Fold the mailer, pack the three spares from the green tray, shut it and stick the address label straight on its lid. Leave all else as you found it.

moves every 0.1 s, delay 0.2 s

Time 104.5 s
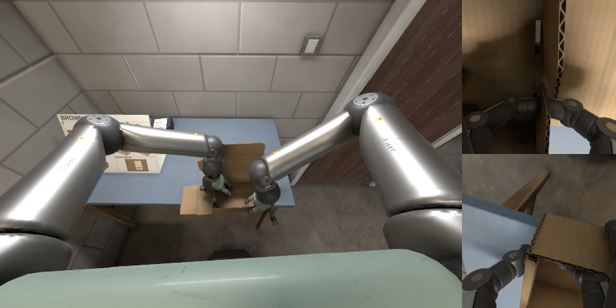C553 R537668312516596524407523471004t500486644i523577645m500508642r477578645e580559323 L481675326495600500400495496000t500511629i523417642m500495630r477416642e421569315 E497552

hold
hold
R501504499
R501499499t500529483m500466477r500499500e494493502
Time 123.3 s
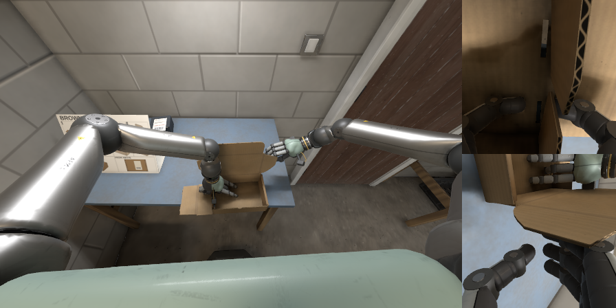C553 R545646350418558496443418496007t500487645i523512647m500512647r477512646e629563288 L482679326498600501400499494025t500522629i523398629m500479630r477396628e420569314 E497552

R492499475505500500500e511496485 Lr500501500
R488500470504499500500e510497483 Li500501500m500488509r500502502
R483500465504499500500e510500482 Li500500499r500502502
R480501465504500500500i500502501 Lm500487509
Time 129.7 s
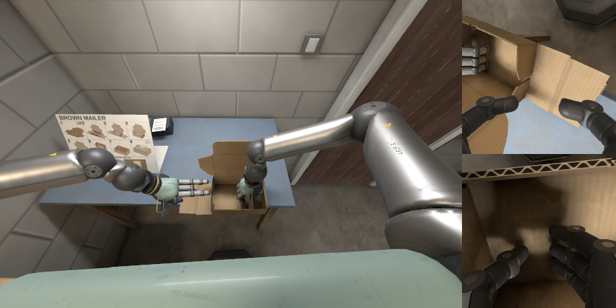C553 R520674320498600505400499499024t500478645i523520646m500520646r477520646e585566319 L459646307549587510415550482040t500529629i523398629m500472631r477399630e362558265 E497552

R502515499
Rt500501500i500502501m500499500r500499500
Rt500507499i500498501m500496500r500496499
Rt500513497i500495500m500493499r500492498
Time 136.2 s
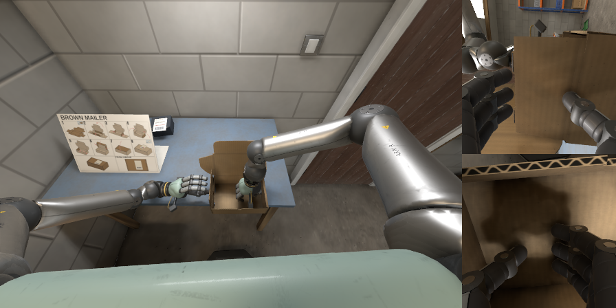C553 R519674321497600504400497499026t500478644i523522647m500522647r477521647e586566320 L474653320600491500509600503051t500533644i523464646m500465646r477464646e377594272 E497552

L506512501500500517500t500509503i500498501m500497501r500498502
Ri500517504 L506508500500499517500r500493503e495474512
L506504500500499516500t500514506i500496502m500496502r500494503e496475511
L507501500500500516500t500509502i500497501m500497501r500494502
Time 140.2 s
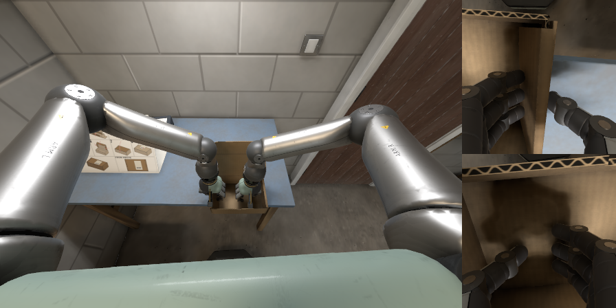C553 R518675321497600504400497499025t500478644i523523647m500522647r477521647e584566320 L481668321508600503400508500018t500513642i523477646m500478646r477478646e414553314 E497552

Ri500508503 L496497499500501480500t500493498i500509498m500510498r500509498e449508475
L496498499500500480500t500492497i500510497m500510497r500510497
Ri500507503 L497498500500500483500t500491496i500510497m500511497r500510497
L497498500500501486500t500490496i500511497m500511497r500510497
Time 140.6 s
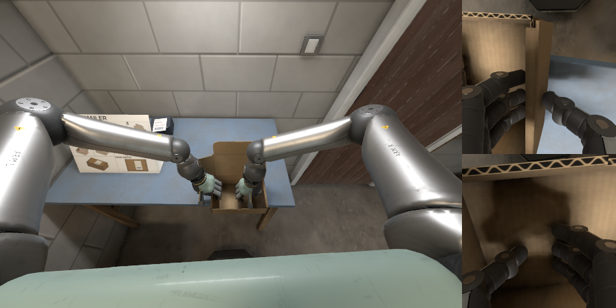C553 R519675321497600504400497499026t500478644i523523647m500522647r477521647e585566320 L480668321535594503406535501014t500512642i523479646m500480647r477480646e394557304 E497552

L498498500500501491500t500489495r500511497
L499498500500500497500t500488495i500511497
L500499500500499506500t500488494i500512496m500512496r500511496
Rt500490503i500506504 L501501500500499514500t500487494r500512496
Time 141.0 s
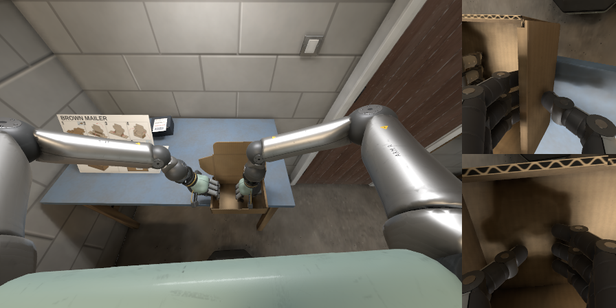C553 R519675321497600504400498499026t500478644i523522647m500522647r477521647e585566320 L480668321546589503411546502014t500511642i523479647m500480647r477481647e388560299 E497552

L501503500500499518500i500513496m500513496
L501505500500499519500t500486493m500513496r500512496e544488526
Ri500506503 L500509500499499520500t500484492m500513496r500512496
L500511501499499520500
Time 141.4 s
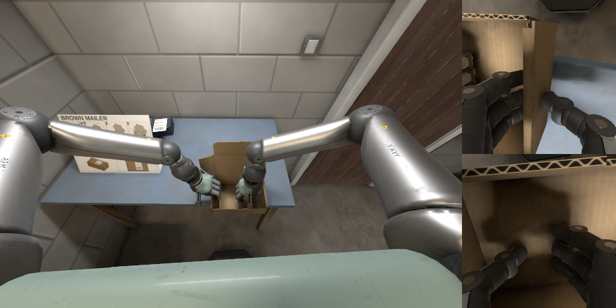C553 R518674322497600504400497499026t500478644i523522647m500522647r477521647e585566320 L481667321525597504403525501013t500512643i523481646m500481646r477482646e402554309 E497552

L499513501499499520500t500482491i500513496m500514496r500513496
L498515501500499518500
L497516501500499513500t500480489i500513496
Rt500491503
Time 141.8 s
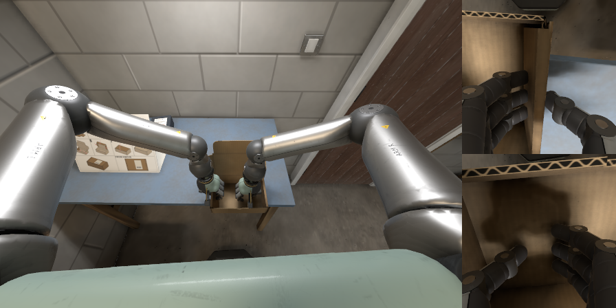C553 R518674322497600504400497499026t500478644i523522647m500522647r477521647e584566321 L482667322501600504400501500014t500514643i523482645m500482645r477483644e421551317 E497552

Ri500505503 Lt500477487i500513497m500513496r500512497
hold
Ri500504503 L494514501t500475486m500514496r500513497
L494507501
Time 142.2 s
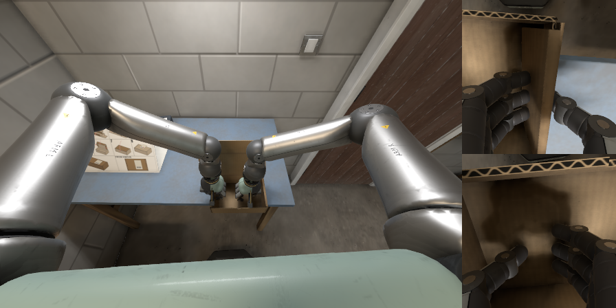C553 R518674322497600504400497499026t500478644i523523647m500522647r477521647e585566321 L482667322497600504400497500014t500515643i523483644m500483645r477484644e424551318 E497552

L494499501499500502500t500474486i500514497m500515496
Rt500490503 L494497501499500495500t500473485i500515496r500514496
Ri500503503 L493497500500500488500i500516495m500517494r500516495
L493497500500500483500t500473485i500518494m500518493r500517494e452502485
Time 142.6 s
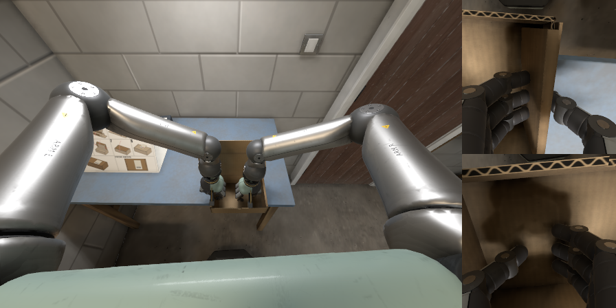C553 R518674321497600504400497499026t500478644i523523647m500522647r477521647e584565320 L481666321498600503400498500014t500514643i523482645m500482646r477483645e421551316 E497552

L494497500500501482500
Ri500503503 L495497499500501481500t500476486i500519492m500520492r500519492
Ri500503503 L497496499500501481500
L498495499500501480500t500477486i500518492m500519492r500518492
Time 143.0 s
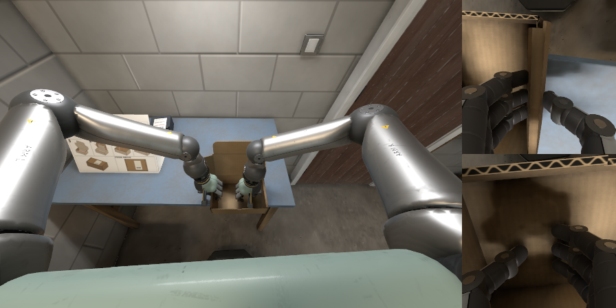C553 R518674321497600504400497499026t500478644i523522647m500522647r477521647e585566320 L480667320522598503402522501008t500509642i523483646m500484646r477484646e401554308 E497552

Ri500503503 L499494500500501480500t500479487i500517493r500517493
L499494500500500483500t500479488
Rt500491503 L500493501500500487500i500518492
L500493501501500492500
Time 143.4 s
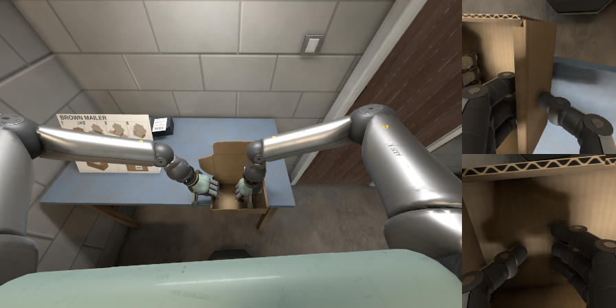C553 R519674321497600504400497499027t500477644i523522647m500522647r477521647e585566320 L480667320546589503411546501003t500507641i523486646m500486646r477487646e386561297 E497552

Rt500492503 L501493501
L502493501500500504500e507491507
L503493501500500512500e521483519
L503495501501500513500t500480489m500518491r500518491
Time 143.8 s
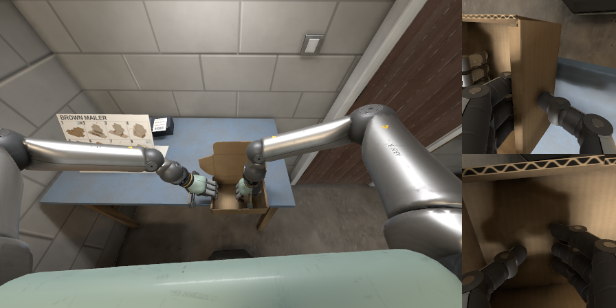C553 R519674321497600504400497498026t500477644i523522647m500522647r477521647e585566320 L480667320552586503414552501004t500507641i523486646m500486646r477487646e385561297 E497552

L502498501501500511500
Rt500492503 L502501501500500510500
Ri500503502 L502503501500499510500
L501505502500499511500
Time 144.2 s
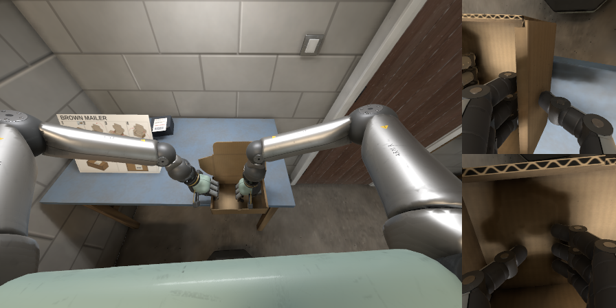C553 R518675321497600504400497499026t500478644i523522647m500522647r477521647e585566320 L480667320535594504406535501003t500508642i523486646m500487646r477488646e395557305 E497552

L501506502500500511500
L501507502500500511500
L501509502500499511500
L501511502500499511500t500476485i500514494m500515494r500514494
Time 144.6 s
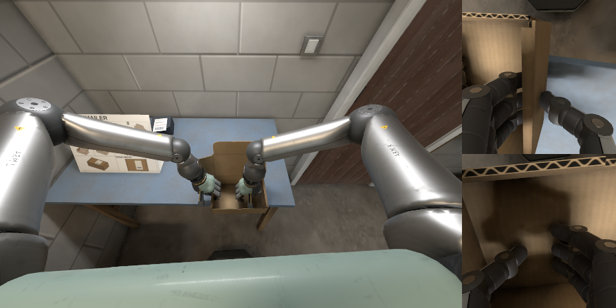C553 R518675322498600504400498499026t500478644i523522646m500522647r477521647e584566321 L480667321519598504402519501003t500508642i523487645m500488645r477488645e406554311 E497552

Ri500502503 L501512502500499511500
L501513502499499512500e535503511
L501514502499499511500e535505509
L500514502500500508500e524505506
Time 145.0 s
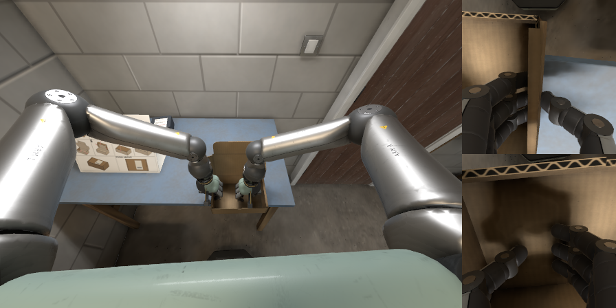C553 R519675322498600504400498499026t500478644i523522646m500522647r477521647e585566321 L481668321504600504400504500003t500508641i523487644m500488645r477488645e418553316 E497552

L500514502500500504500
Rt500493504 L499514502
Rt500493503i500502502
L499513502
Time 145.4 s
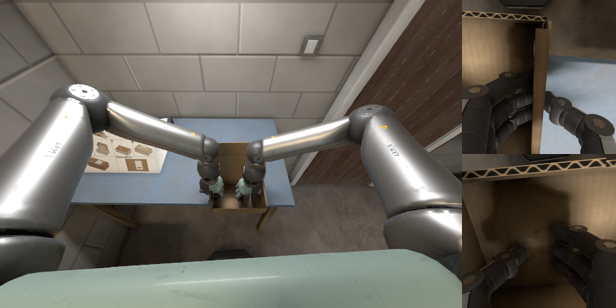C553 R518675322497600504400497499026t500478645i523522647m500522647r477521647e584566321 L481668322497600504400497500003t500509641i523487644m500488645r477489644e424552317 E497552

Rt500492503i500501502 L501506502499500502500
L503498502t500480489i500511496m500511496r500511496
L503497502500499502500t500492497i500504499m500505499r500504499
Ri500500502 Lt500500499i500500499m500500499r500500499
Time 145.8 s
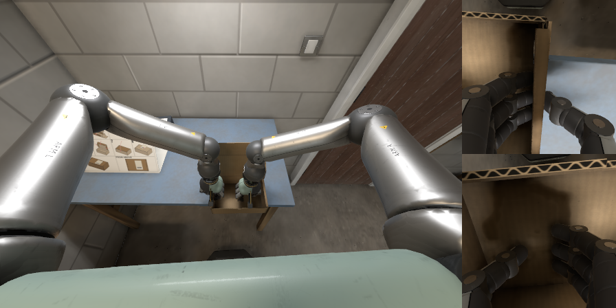C553 R519674322498600504400498499025t500478645i523522647m500522647r477521647e585566321 L481667321496600503400496500004t500509642i523487645m500488645r477488645e425552317 E497552

Lr500500499
Lt500500499i500499500m500499500r500500499
hold
L502498500t500499499i500499500m500499500r500499500
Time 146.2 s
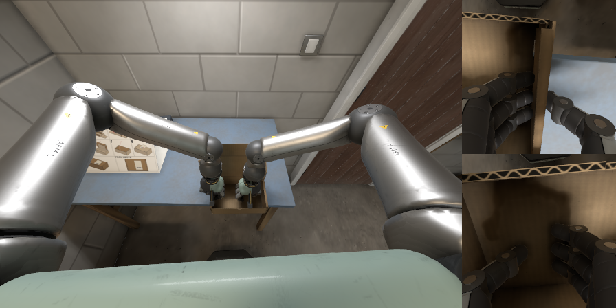C553 R519674321498600504400498499026t500478645i523522647m500522647r477521647e584566320 L481667321495600504400495499008t500512643i523487644m500487645r477487644e426551317 E497552

Ri500499502 L502486500i500499500m500499500r500498500
Rt500491503 L501471500t500505502i500497502m500498501r500496502
Rt500491502 L495466502498500498500t500502501i500497502
L489471503496500497500t500497500i500500501m500501501r500500501e475479492
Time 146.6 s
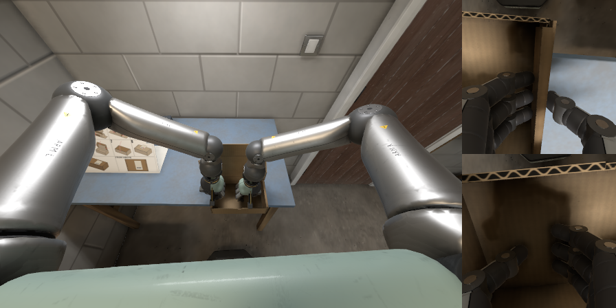C553 R519675321498600504400498499026t500478645i523522647m500522647r477521647e585566320 L482663321495600504400495499010t500513643i523486644m500486645r477486644e424547316 E497552

L490483503496500497500t500490497i500504499m500504499r500504499e481486493
Lt500503501i500501500m500499500r500501500
Lr500499501
Ri500500502 Lm500497501
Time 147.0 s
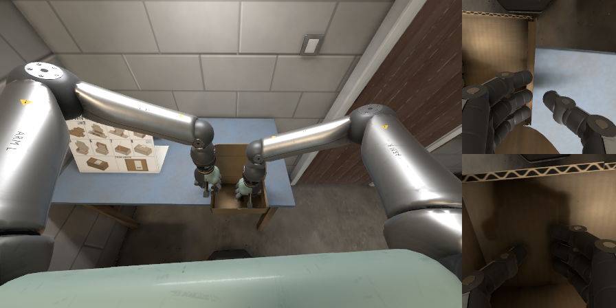C553 R519674321498600504400498499027t500477644i523521647m500522647r477521647e585566320 L478652322499600500400499500006t500510642i523486646m500487646r477486645e417540314 E497552

Rt500493503 Li500499501
hold
Rt500494503 L500504500
L500512500
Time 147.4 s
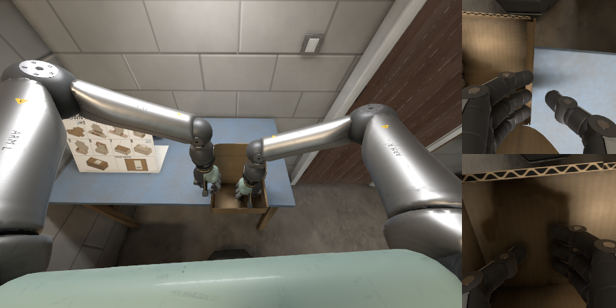C553 R518674321497600504400497499027t500477644i523521647m500522647r477521647e585566320 L478652322499600500400499500015t500517644i523484646m500484646r477484647e417541314 E497552

L501518501
L501518501
L500515500
L498514500500500501500i500497502m500497502
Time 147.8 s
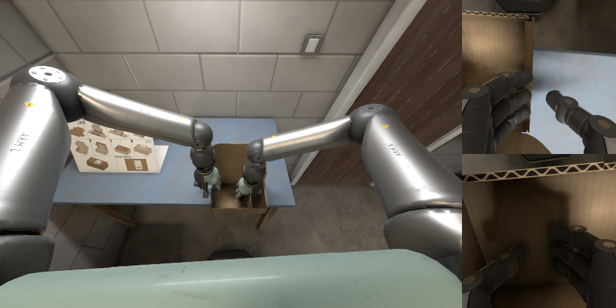C553 R518674322497600504400497499026t500477645i523521647m500522647r477521647e585566321 L479656322499600500400499500013t500517644i523487645m500487645r477487645e418544315 E497552

Ri500500501 Li500495503r500494503
Li500494503m500494503
Li500493504m500493504r500492504
L497513500i500492504m500492504r500491504
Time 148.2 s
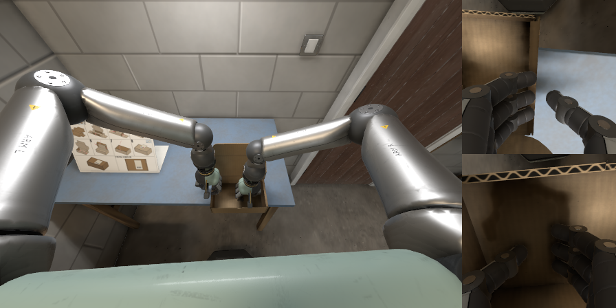C553 R518674322498600504400498499026t500478645i523522647m500522647r477521647e584566321 L479657323500600500400500500012t500517644i523488644m500488644r477489644e417545315 E497552

L499514500i500491505m500492505r500490505
L501516500m500491505r500489505
Ri500498502 L502517501i500489505m500490505r500488505
Li500487506m500488506r500486506
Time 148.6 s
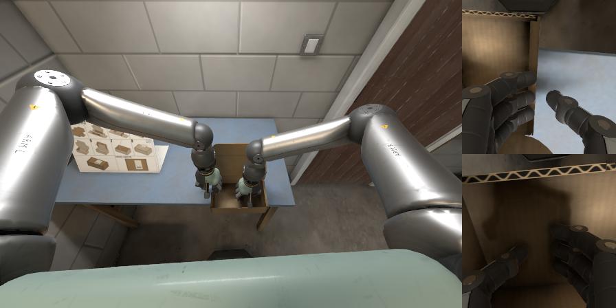C553 R519674322498600505400498499026t500478645i523522646m500522647r477521647e584566321 L480657323500600501400500500011t500517644i523489644m500489644r477490644e418545316 E497552

L500517500i500485506m500486506r500484506
Li500484507m500485507r500482507
Li500483507m500483507r500481507
Li500482507m500482507r500479507
Ri500499501 Li500481507m500481507r500479507
Li500480507m500480507r500478507
L500514500i500479507m500479507r500477507
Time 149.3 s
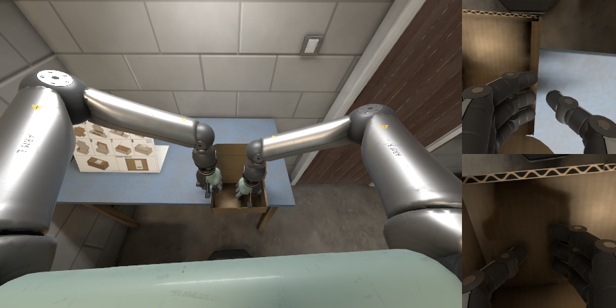C553 R519674322498600505400498499026t500477645i523521647m500522647r477521647e585566321 L480657323500600501400500500011t500517645i523489645m500489645r477489645e419545316 E497552

L498508500i500478507m500479507r500476507
L497500501t500498500i500495503m500496503r500495503
L496493501500500498500i500502499m500502499r500502499
L492487501500500494500t500489496i500516494m500515494r500518494
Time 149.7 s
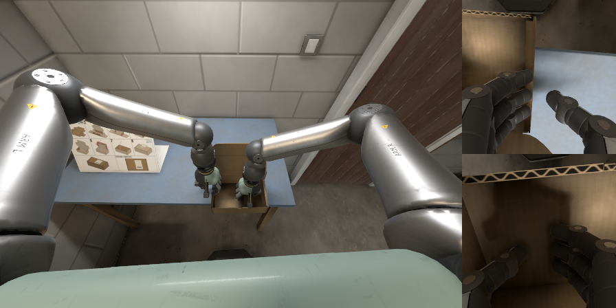C553 R519674322498600504400498499026t500478645i523522646m500522647r477521647e585566321 L479656322500600500400500500022t500517645i523477650m500478650r477475651e418544315 E497552

L486488501500500488500t500481492i500518493m500518493r500519493e455495482
L481494501500500484500t500500501i500503499m500503499r500503499e443502474
Ri500497502 L479497502500500482500t500500501i500501500m500500501r500501500e442508468
L481498503499501482500t500507504i500494502m500496502r500495502
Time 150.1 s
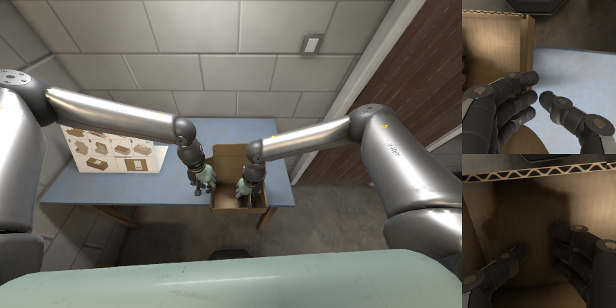C553 R519675321498600504400498499026t500478645i523522646m500522647r477521647e584566320 L472652323519598500402519499000t500508642i523492645m500491645r477492645e399544307 E497552

L482497503500500482500
L482497503500500481500i500497501
Rt500494502i500498501 L482497503500500481500
L483497507500500482500
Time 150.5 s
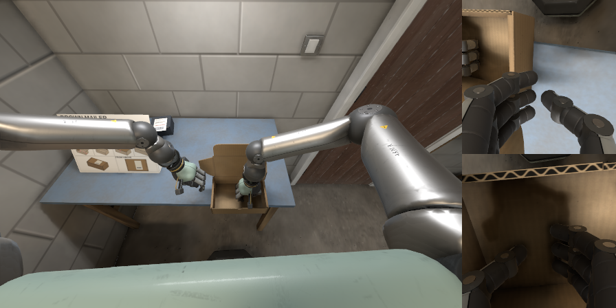C553 R519675321498600504400498499026t500477645i523521647m500522647r477521647e585566320 L465651324541591500409541500006t500512645i523488646m500489647r477489646e378549290 E497552

L485497512500500482500
L489497522500500483500
L494496534500500484500e501510502
L498496544500500485500e510509514
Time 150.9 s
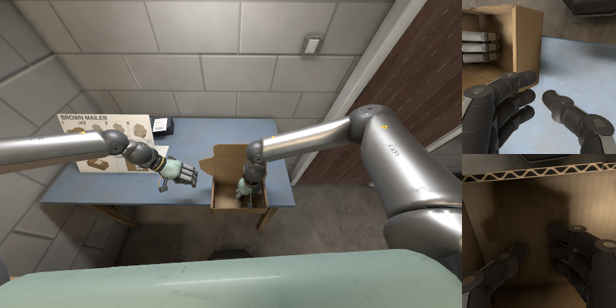C553 R519675322498600504400498499027t500477645i523521646m500522647r477521647e585566320 L458649332566575500425566500007t500513645i523488646m500488647r477489646e369555279 E497552

L500495547500500485500
Rt500495503 L507496543500499487500
L521497530500499491500
L534498516500500494500
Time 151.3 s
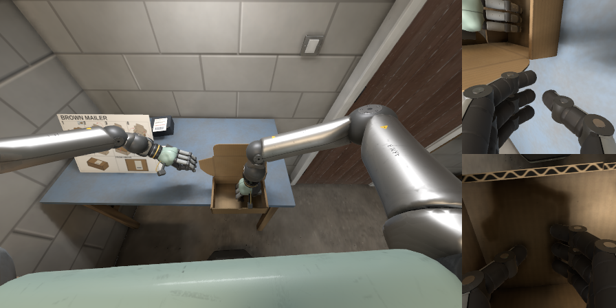C553 R519675321498600504400498499027t500477644i523521646m500522647r477521647e585566320 L459646350580560500440580500007t500513645i523488646m500488647r477489646e375560285 E497552

L538499505
L529500495
L513499484
L500500478501499501500e488496488
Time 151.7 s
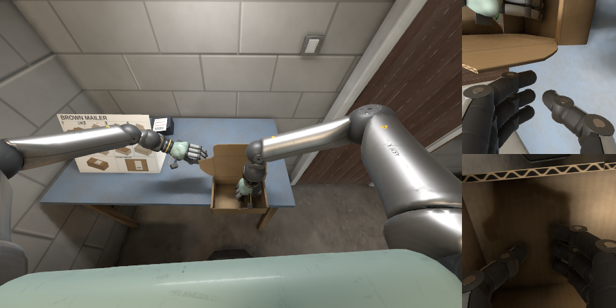C553 R519675321498600504400498499026t500478645i523522647m500522647r477521647e585566320 L472646351582557500443582500007t500513645i523488646m500488647r477489646e379564291 E497552

L499500478503500500500
L504499478504500500500
L508500477505500500500
L512500473505501500500i500499501
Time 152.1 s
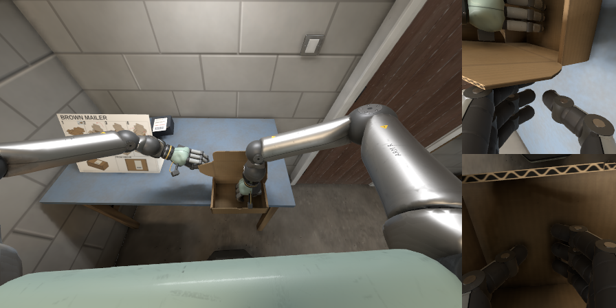C553 R519674321498600504400498499026t500478645i523522646m500522647r477521647e585566320 L472645342582557503443582503007t500513645i523489646m500488647r477489646e374562285 E497552

L517501467504501500500
L521500466504501500500i500496502
L523500469504500500500i500495502e497503495
Rt500494502 L525501479504500500500i500495502
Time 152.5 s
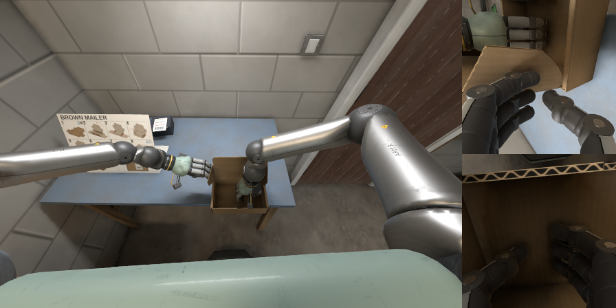C553 R519674321498600504400498499026t500478645i523522646m500522647r477521647e585566320 L478645330582557507443582509006t500513645i523491646m500490646r477489646e371564280 E497552

L529501490504501500500i500498500m500496501r500493503
L529500502504501501500i500500499m500498500r500490504
Rt500495502 L523500511i500501499r500489504
L516501516i500501500
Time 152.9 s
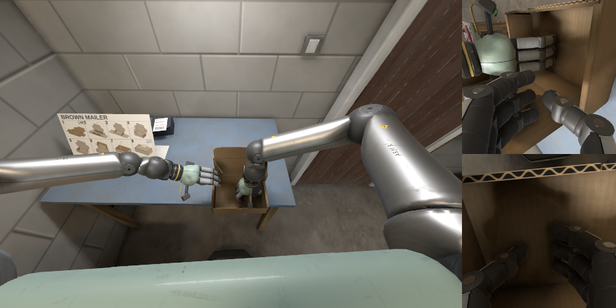C553 R519674321498600504400498499026t500477645i523521646m500522647r477521647e585566320 L488645326582557510443581514008t500513645i523487647m500488646r477491645e372566282 E497552

L511501520r500492503
Ri500498502 L508500518
L505500513
L502501508500500500500r500499501
